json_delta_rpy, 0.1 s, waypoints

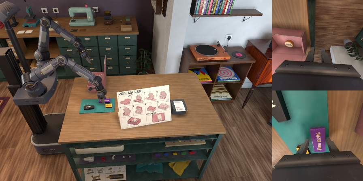R 650 -251 26, 17 -2 -99, 12 99 0, 62. L 502 207 160, 37 -2 -93, 4 100 0, 24. Base. Camera 806 -1535 1249, 8 75 -66, 100 -10 1

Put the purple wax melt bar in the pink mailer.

{"right": {"position": {"x": 0.0, "y": 0.3, "z": -2.9}, "rotation": {"roll": -0.1, "pitch": -0.3, "yaw": 0.9}}, "left": {"position": {"x": -0.3, "y": 0.1, "z": 0.1}}, "base": {"forward": 0.0, "left": 0.5, "turn_left": 0.0}}
